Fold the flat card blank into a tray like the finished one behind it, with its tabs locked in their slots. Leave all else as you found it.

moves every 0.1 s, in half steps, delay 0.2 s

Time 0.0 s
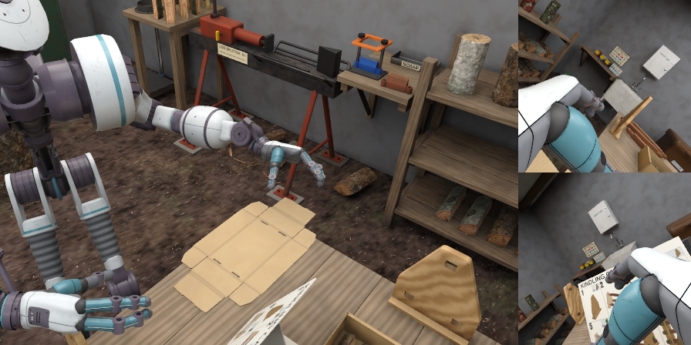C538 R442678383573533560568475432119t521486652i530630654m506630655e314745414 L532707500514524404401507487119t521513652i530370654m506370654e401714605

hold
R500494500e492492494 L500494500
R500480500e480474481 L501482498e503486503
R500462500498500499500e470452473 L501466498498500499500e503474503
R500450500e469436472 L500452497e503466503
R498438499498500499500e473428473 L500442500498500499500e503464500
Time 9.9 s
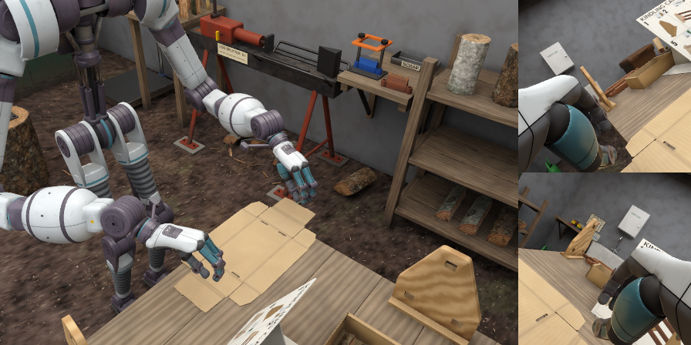C538 R480726428546587482581450469023t522537653i529580655m506580654e324700467 L541726498527587459452549573022t522463653i530420654m506421654e456711633

R527552476t500506498i500496499m500497499 L530550476t500499500
R510538490t500499500i501500500m499500500 L512538489t500497499i500502500m500501500
R503526500t500497501i500501501 L504530495t500502500i500501500m499500500
R500516503i500503501m500501501 L501518498
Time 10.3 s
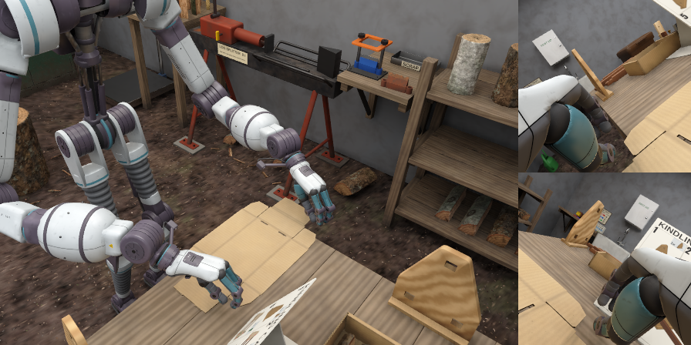C538 R488736421544588484583453469016t522541653i529577654m506578654e331699464 L549736491526589462450546573019t521461653i530421654m506422654e461711627

L503510500
L503504500
Rt500496501
Rt500495501
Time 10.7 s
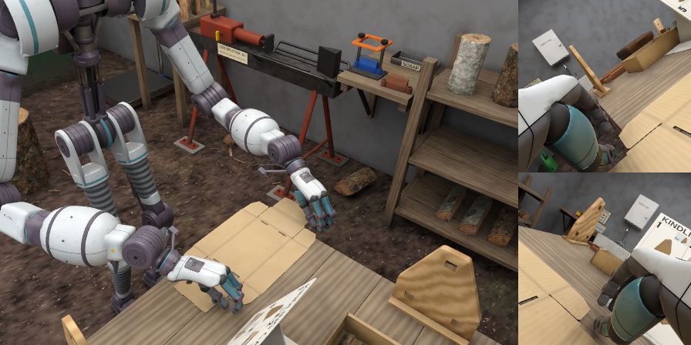C538 R488739421544588484582453469017t521541653i530578655m506578654e332700465 L550741491526588461450547573020t521462653i529422654m505422654e461711626

hold
Rt500493501i500501500m500501500 Lt500501500i500499500m501499500
R497504503t500492501 L496500502500504500500
R491504508500502500500t500491501i500501500m500502500 L489500507500508500500t500503500i500497500m500498500
R483502517498506499500t500487501i500504500m500504500 L481498513503514500500t500504500i500496500m500496500
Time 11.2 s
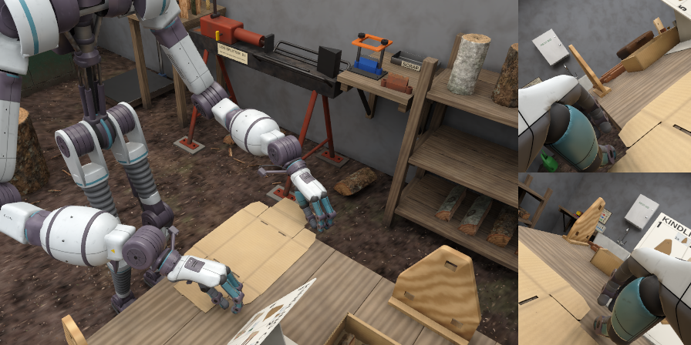C538 R488739421544588484582453469018t521540652i530579655m506579654e332700465 L550741491526588461451547573021t521463653i530422654m506421654e461710626

R476500527498510499500i500502500m500502500 L470498517502518501500t500502500i500498500m500498500
R468500530500512497500t500485502i500505500m500504500 L467496522502522501500t500505500i500496500m500495500
R464502532500512497500t500485502m500504500 L461498525502524501500i500496500
R464504532498512499500t500486501 L463496527502526501500
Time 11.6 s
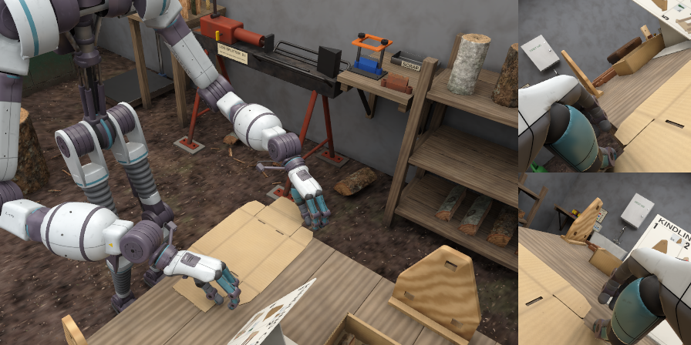C538 R484739425545587481580452465027t521534652i530582655m506582654e329705474 L544741494522589460459546579028t521466653i530418654m506418654e468705636

R464506532498512499500 L460500527503526503500e553448561
R467508528498510499500t501488501 L468500523503522503500e545454549
R472508521500508500500 L472500519500516503500e535462536
R483508512 L484498510500510503500
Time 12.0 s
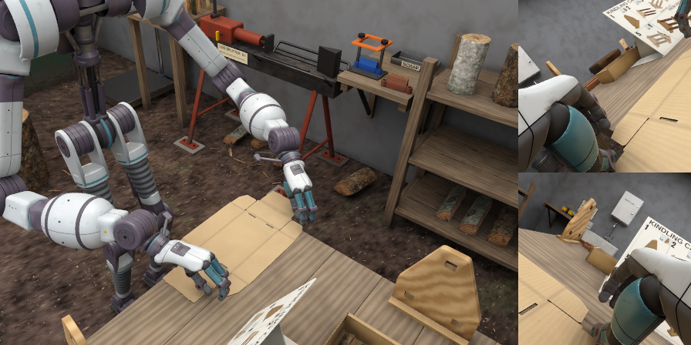C538 R477738431545586477576450459035t521530652i530585655m506585655e324711488 L536741500515590458473544586034t521469653i530415654m506415654e477696648

R492508506t501490502
R496510502499502502500t500491502 L500502500
Rt500491502
R499510502
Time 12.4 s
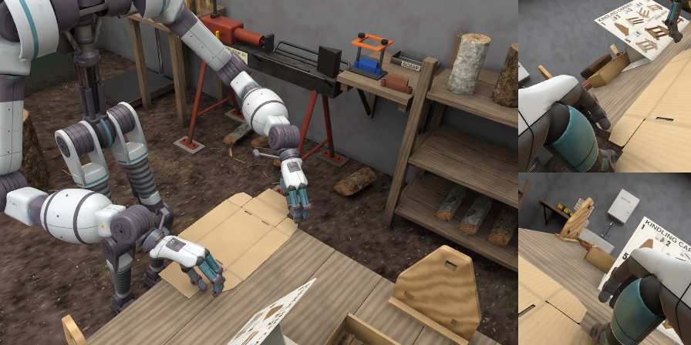C538 R475738432544587476575450457035t522530653i530585655m506585655e323712491 L534741501512590458476544587034t521469653i530414654m506415654e481693651

Rt499490501
R500508500 L501498498t501502500i500499500m500498500
R501498498 L504488495
R503488500t499489501i500502500m500501500 L503476493t501503500i500498500
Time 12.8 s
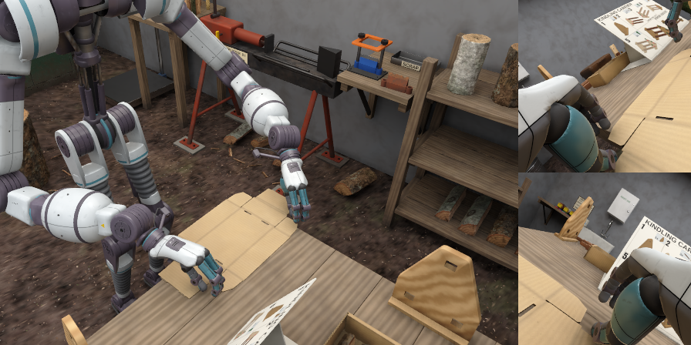C538 R475738432543587476575450457034t522531653i530585655m506585655e323712492 L534741501512590458476544587034t521469653i530414654m506414654e481693651

R498476512500500497500 L500468490501506498500t500505500i500496500m500496500
R489470532497500495500t500494500i500503500m500502500 L490470490505514497500t500503500i500497500m500498500
R475476565495502493500t501502499i500504500m500504500 L477480494511524496500t500505500i500495500m500495500
R464486592494502492500t501506499i500503500m500503500 L462496500517530495500t500502500i500498500m500498500
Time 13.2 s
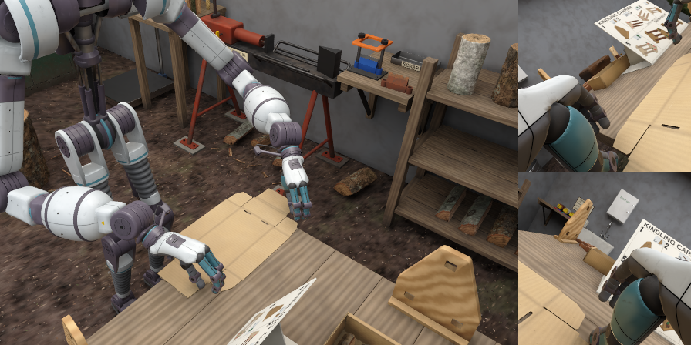C538 R474734435545586475575449457046t521520654i530587655m506586655e322712494 L534735499511590459481543588042t522474653i530411654m506411654e484690651

R458494605495504491500t500503499i500505500m500505500 L458502502518536497500t500505500i500495500m500495500
R457494607495504491500t500502500i500502500m500503500 L456504500518538497500t500502500i500498500m500498500
R457494607495502491500t500496500i500505500m500505500 L458502497518538497500t500505500i500496500m500495500
R457496607494502492500t500499500i500501500m500501500 L457504496519536495500t500502500i500499500m500499500
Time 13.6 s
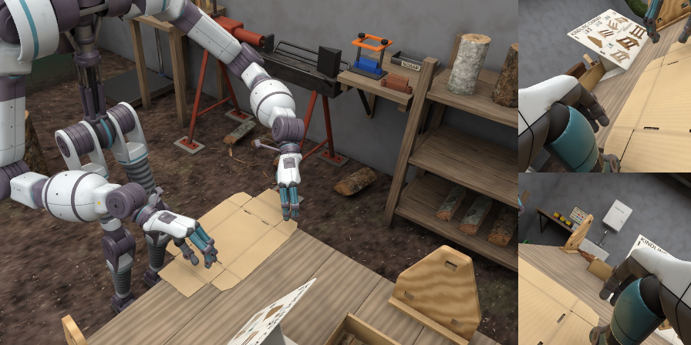C538 R467731455549582471570443458047t521524653i530592655m506592655e314716518 L525735500506594468504532595051t521477653i530406654m506406654e495681650

R457496607495502491500t500496500i500504500m500504500 L459502493521536496500t500505500i500496500m500496500
R459494601495504491500t500494500i500506500m500506500 L461502494518536497500t500507500i500493500m500494500
R475496565t500493500i500507500m500507500e469482573 L477500497511524499500t500509500i500490500m500491500
R491500526498500499500e474492491 Lm500493500
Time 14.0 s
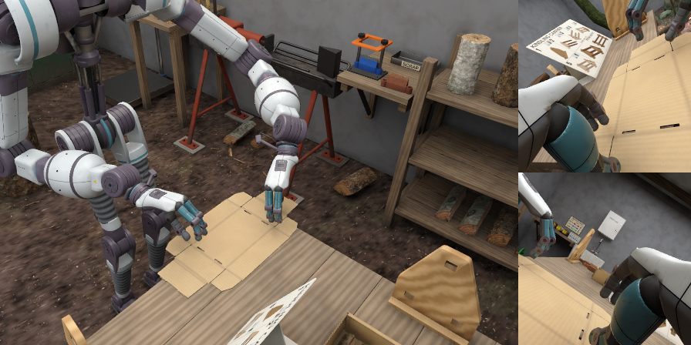C538 R458729476554577466565436459055t521520653i530596655m506596655e306713547 L517735499503598479529519594060t521482653i530402654m506402654e501677643

Re475498441
Re476498437
Re479496434
Re477496433
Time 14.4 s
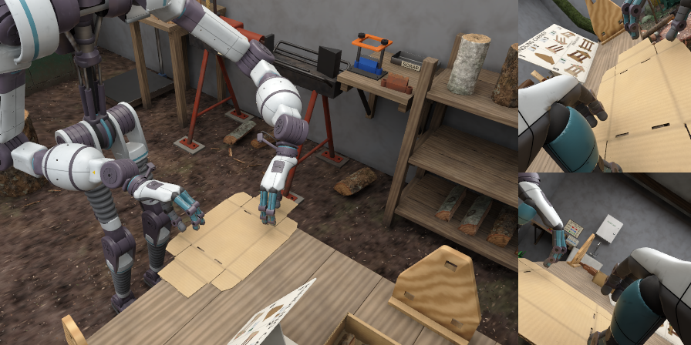C538 R457729479554577466565436459065t521516653i530601655m506601655e302712545 L516735499502598481533517593073t521488653i530395654m506395654e502677642

Re482494431 L499500502
Re482492426
R495504519500500497500t500498500i500502500m500502500e482492478 L493498497504508498500t500502500i500498500m500498500
R482518560497502495500t500497500m500503500e481490577 L478502492513522497500t500504500i500497500m500496500
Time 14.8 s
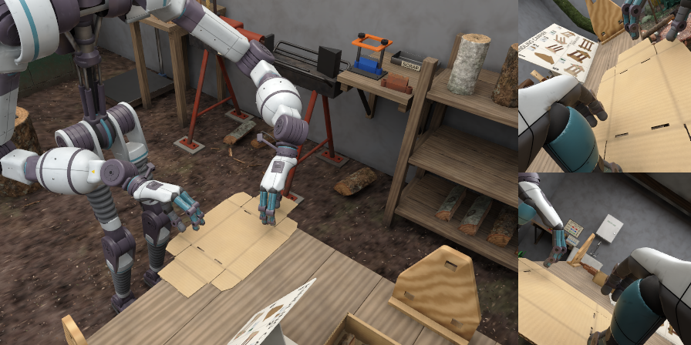C538 R457728479554577466565436459065t521515653i530601655m506601655e297711528 L516735499502598481533517593073t521489653i530395654m506395654e502677642

R478522575495502493500i500502500m500502500e482488611 L472500493513524497500
R488512547e486492548 L486494499507514498500
Re489496473 L496500502
R501502496e489498437
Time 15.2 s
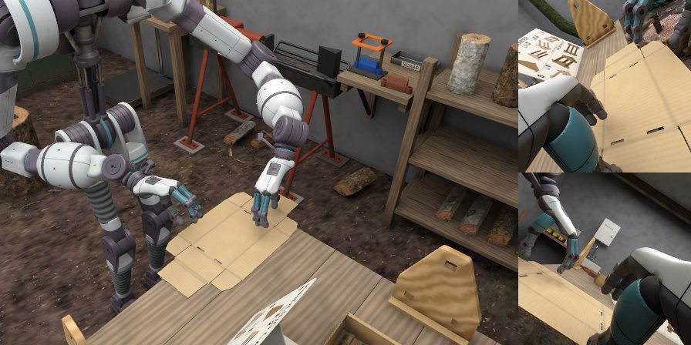C538 R454731489557574463562433460069t521513653i530603655m506603655e294709540 L512735498502599487544511589080t521492653i530392654m506392654e504676637

Re490496430
R500504500e490496433
R503522518500500497500e499500494 L488500498506512499500t500503500i500496500m500497500
R508548535497502495500e513506567 L474498491513526497500t500500501i500500501m500501500
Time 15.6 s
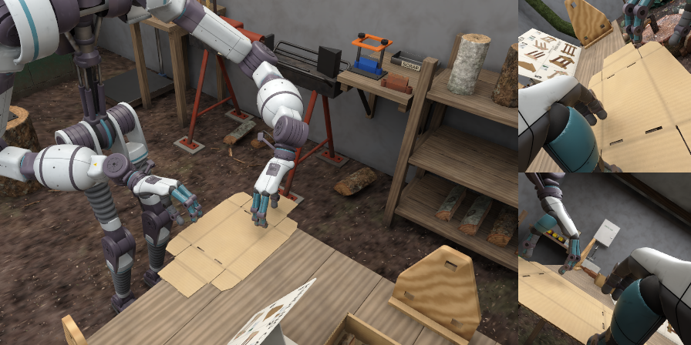C538 R454732489557574463562433460070t521513653i530603655m506603655e292708528 L512735498502599488545510589080t521492653i530392654m506391654e504676636

R519556528497502495500e526510583 L466502485515532494500t500503500i500497500m500497500
R529540503498502496500e536514542 L470506486514528496500t500503500i500497500m500497500
R535514479e537516496 L482518488510518498500m500496500
R531504474e530516470 L489536494507510501500
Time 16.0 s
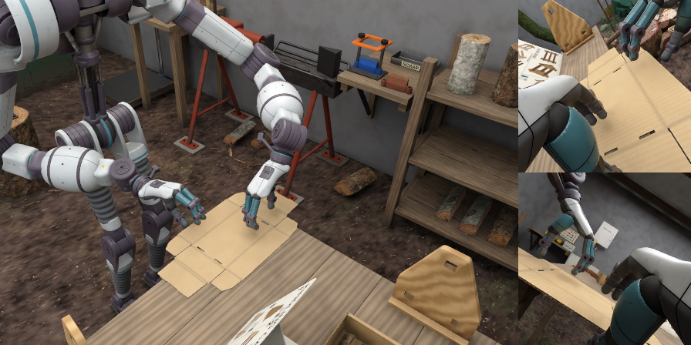C538 R458740494559571461559429461070t521513653i530603655m506603655e297710539 L506735497503600495561502579086t521495653i530389655m506389654e507675627

R530486476503498505500e524512439 L496538499
R526472480507498513500e521508411 L502528501
R524460483512498520500 L500524500
R523464485515496523500t501503500
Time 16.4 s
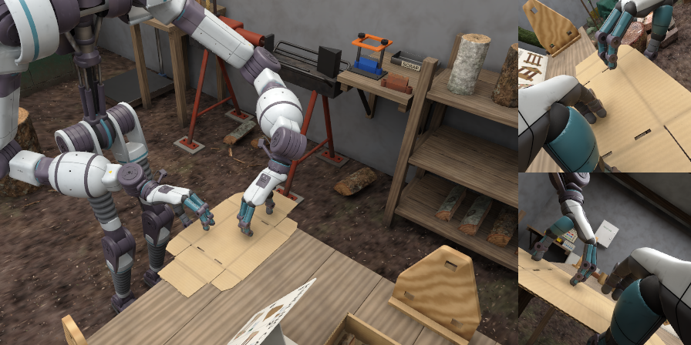C538 R464738489557574463562432460072t521510653i530603655m506603655e302713528 L505741496503600497564500577090t521497653i530386654m506387654e506676624

R528464481517496524500t501505500 L499524502
R532464480515496525500t501507500
R537468476515498525500
R541474472515498525500t501508501 L500524503503500497500t501499501m501498501
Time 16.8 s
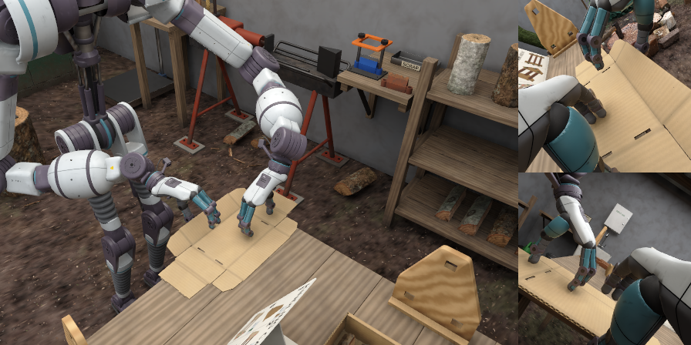C538 R468732486544585472572448455074t521508653i530603655m506603655e310713507 L505741495502600497564501577090t521498653i529387654m505388654e506677624

R545480467515496525500t502509501
R547488464517496524500t502511501
R550500464517498524500t502512500e586492436 Li501499501
R550508464515498523500t502512500e584492444 L500524503
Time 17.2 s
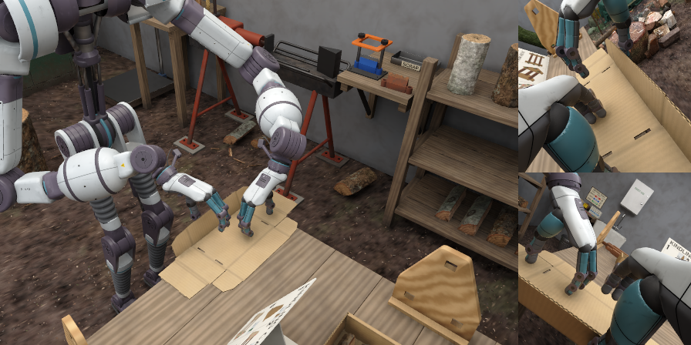C538 R475729481529594482581466452074t521508653i530603655m506603655e325713493 L505740495503600497564500577089t521497653i530387654m505388654e506677624

R546516465514498521500t502512499 Lm501497500
R541524469512498517500t502512499 Lt501500500m501498500
R534524474507498511500t502512499 Lt501499500m501500500
R526526477 Lt501496500i500501500m500503500
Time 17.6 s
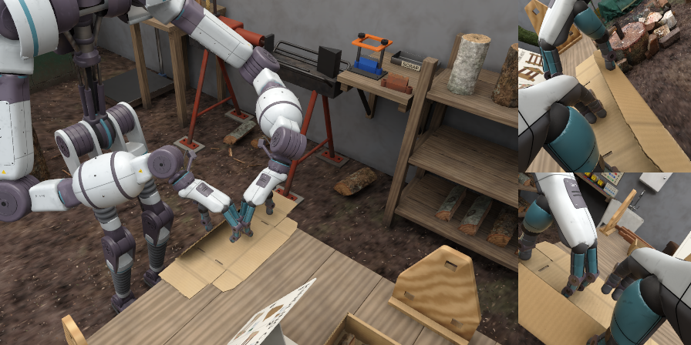C538 R482733475514599492586484451070t522512653i530603655m506603655e340711484 L505740496503600497564501577090t521497654i529387655m506386655e506677624

R520524482t500514500 Lt501492501i500504500m499504500
R513522487t500516500 Lt501491501i501505500m499504500
R509510492t500518500 Lt501492501
R506492492t500519500 Lt502493500i502503500m500502500
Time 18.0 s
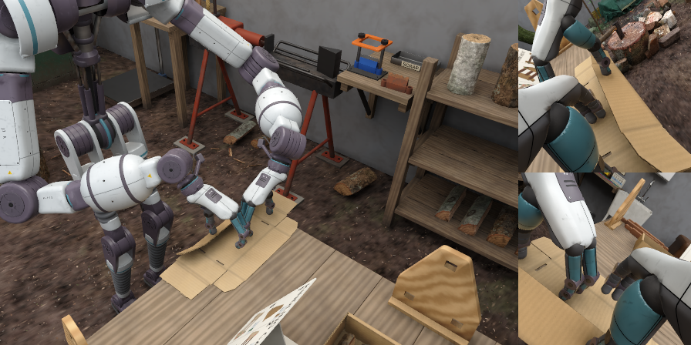C538 R484734474510599495587488451076t522507653i530603655m506603655e345710482 L505740496503600497564500577089t520497653i528387655m506387654e506677624

R512466489t500520500 L502522501t502494500
R520442482 L502518504
R529444474500500503500 L502508510t501496501i502501501m500500501
R535464464506498512500t499503500 L503494515t501499500i501499500m500498500
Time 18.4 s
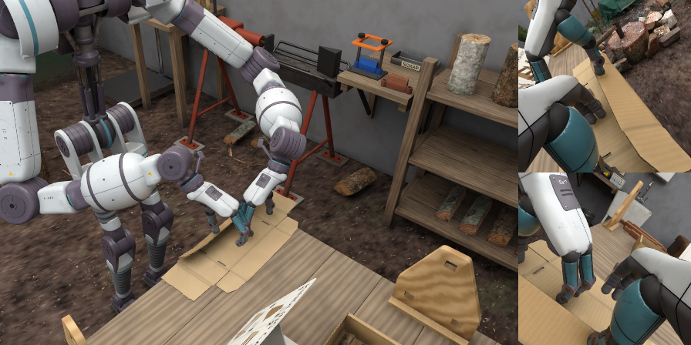C538 R486728472512599494586487452060t522522653i530603655m506603655e347710481 L505741496503600497564500577089t521497653i528387654m506388654e506677625

R538488459511494522500t499490501 L493484525499500494500t501504500i501498500m500498500
R535506457514492530500t499487501 L476476532494500485500m500498500
R533516460516490534500t500489500 L453482545488502477500
R533520460518490535500 L436492554484502472500m500499500
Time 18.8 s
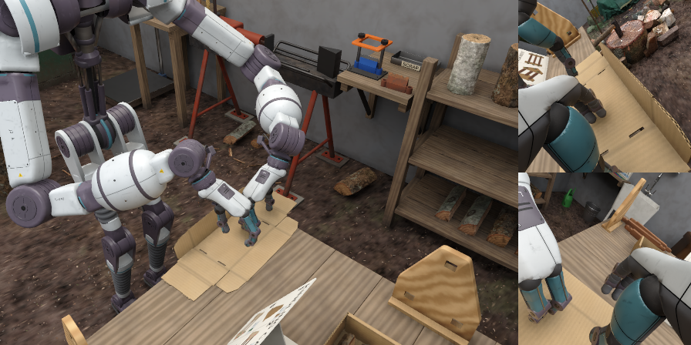C538 R492724466501600499589499454061t521521653i530603655m506603655e357707475 L505738499506600497564499577090t521497653i530386654m506386654e507676628

R536522459518490535500 L445500545486500476500
R542520462518490535500t500499500 L463504529491500485500
R538528469516492531500 L486512511497502495500
R529538477511496524500 L495520503
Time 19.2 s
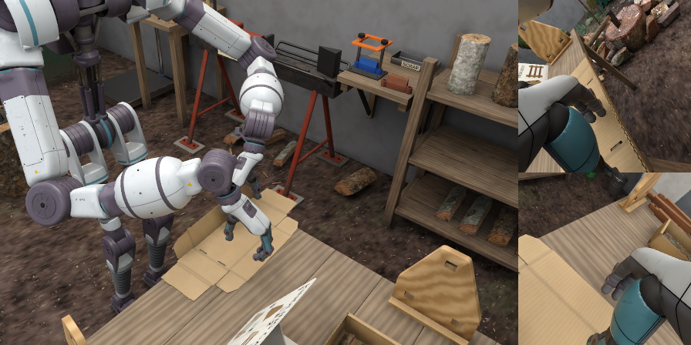C538 R499727457472595511588530463069t521513653i530603655m506603655e381696467 L494736508524596487563495577093t521499653i530385654m506385654e503674645

R514540489506498515500 L500522500500500500500
R505530497502498507500 L497520500
R497518500500500503500 L496514502
R493508505 L496512502
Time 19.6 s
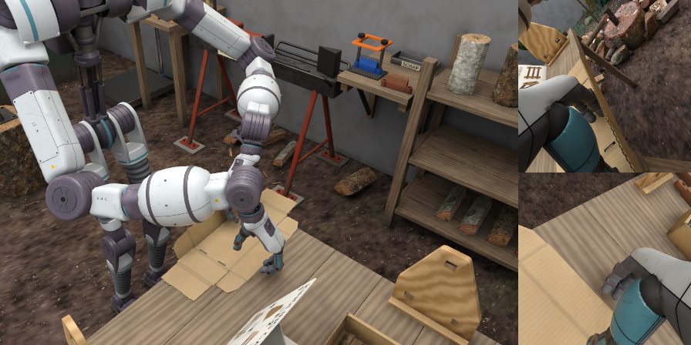C538 R502733454460590516584543467070t521513653i530603655m506603655e390692466 L494739508525596486564495577094t521499653i530385654m506385654e502675646

R483504515
R470506524 L500508500
R463508529e460518501 L505506497498500499500i501499500
R466504526 L512504489497500497500
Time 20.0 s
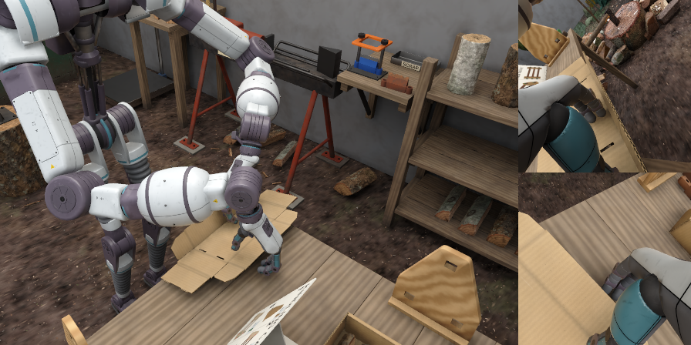C538 R500735456460590516584544467070t521513653i530603655m506603655e390692467 L493740508524596485564495577093t521499653i530386654m506385654e502676646

R478502518 L527500473491500492500i500498501
L538498459485500490500m500499501
L544500459483498489500i499500500
R500504500 L542506462485498490500i499502500
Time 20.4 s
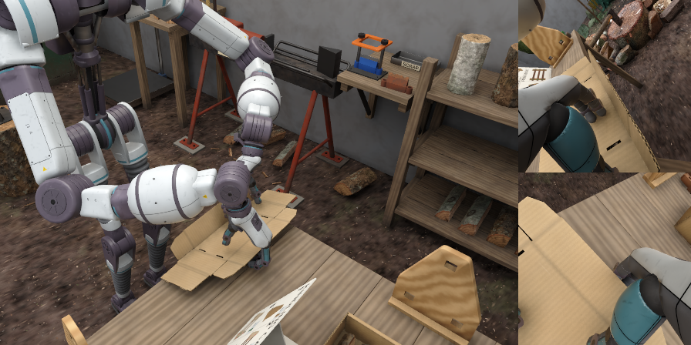C538 R494735460460590516584543467070t521513653i530604655m506603655e383696467 L497739504527594478565499576095t521499653i531383655m506385654e502676645

L531516474491498492500i499499500
Ri500498500 L521526484t497494501i499501501m500501500
L513532493t497489501i499504501m500503500
Ri500497500 L511534493t499486501i500508501m500504499
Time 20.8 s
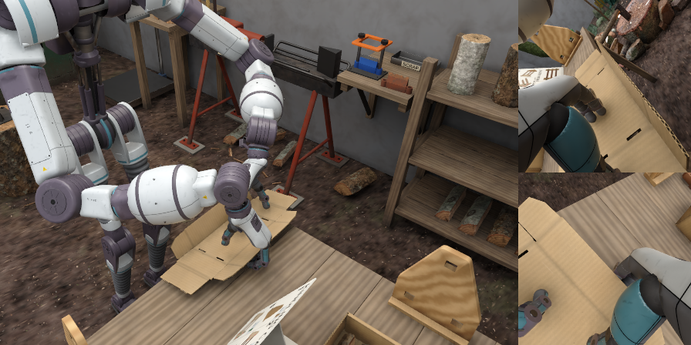C538 R494736460459590516583544467071t521513653i530605654m506603655e383696467 L502739498531591472564502577099t523502653i530381655m506384655e501677643

Ri500496500 L508528496t501485501i500510501m500504500
L506526499t502490501i501508501m500502500
L506526499t502494501i501507501m499500500
Ri501495501 Lt503497501i501505501m500498500
